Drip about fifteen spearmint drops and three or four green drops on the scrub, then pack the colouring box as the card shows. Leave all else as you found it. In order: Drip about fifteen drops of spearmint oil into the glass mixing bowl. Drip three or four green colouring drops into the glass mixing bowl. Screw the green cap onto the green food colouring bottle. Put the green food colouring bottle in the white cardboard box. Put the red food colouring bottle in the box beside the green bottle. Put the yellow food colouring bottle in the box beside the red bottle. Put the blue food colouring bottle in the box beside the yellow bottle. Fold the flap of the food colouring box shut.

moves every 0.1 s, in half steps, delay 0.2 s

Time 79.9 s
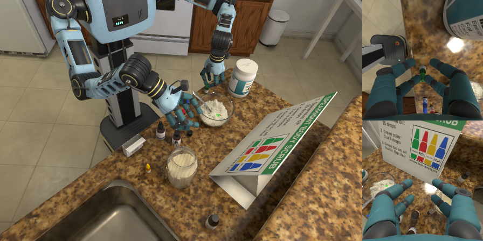C553 R518636354574564482477500403036t519474631i519526631m481526631r481474631e426649396 L546678439500600499568499427026t519521631i519479631m481490628r481510628e557626515

L495498503500482500500t500502500i500498500m500498500r500502500
L493498505502460500500t500503500i500497500m500497500r500503500
L489498508502428500500i500499500
L484496510502398500500
L480496509500376500500m500494501r500506501
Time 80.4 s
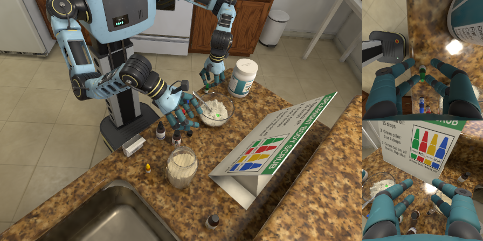C553 R518636354574564482477500403036t519474631i519526631m481526631r481474631e426649396 L545678440500600500580500440031t519524631i519477631m481487628r481513628e557627515

L477496506500362500500i500499500m500492502r500508502e498506498
L475498502500354500500i500499500m500492502r500508502
L474498496500350500500m500494502r500506502
L475498492500350500500
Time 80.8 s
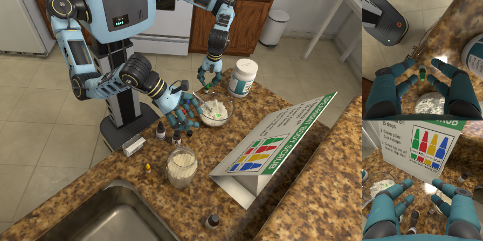C553 R518636354574564482477500403036t519474631i519526631m481526631r481474631e426649396 L542678441500600500600500507031t519524631i519476631m481480630r481519629e557628516

L478498488500350500500r500503501
L482500485500350500500m500498500
L485500481500348500500m500499500
L489500478500348500500
